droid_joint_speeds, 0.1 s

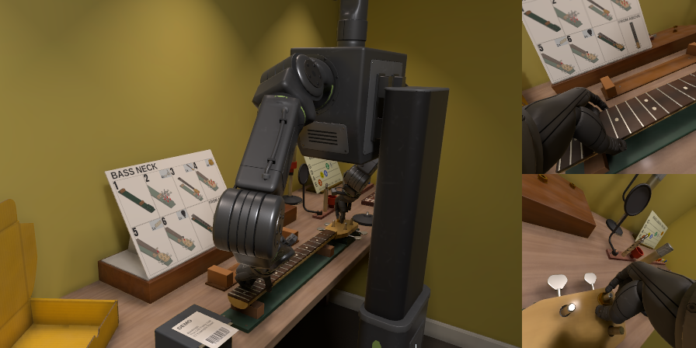R joints -33 79 -35 113 -12 -54 130, 244 -452 8, 0 1 -100, 70 -71 0, 15, tips 13 20 104, 13 59 106, 5 36 62, -8 34 56, -18 33 50. L joints -27 52 -52 121 -42 -37 109, 198 126 5, 2 -44 -90, -100 -5 0, 34, tips 13 -8 105, 13 -71 106, 5 -38 53, -8 -36 47, -18 -35 43. Torso joints 903. Base. Camera -350 892 525, 56 -79 -24, -81 -59 3

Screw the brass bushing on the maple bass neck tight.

[-0.05, -0.01, 0.06, 0.00, 0.00, 0.00, -0.02, 0.81, 0.000, 0.000, 0.000, 0.000, 0.000, 0.000, 0.000, 0.000, 0.000, 0.000, 0.000, 0.000, 0.000, 0.000, 0.000, 0.00, 0.00, 0.00, 0.00, 0.00, 0.00, 0.00, 0.76, 0.000, 0.000, 0.000, 0.000, 0.000, 0.000, 0.000, 0.000, 0.000, 0.000, 0.000, 0.000, 0.000, 0.000, 0.000, 0.000, 0.000, 0.000, 0.00]
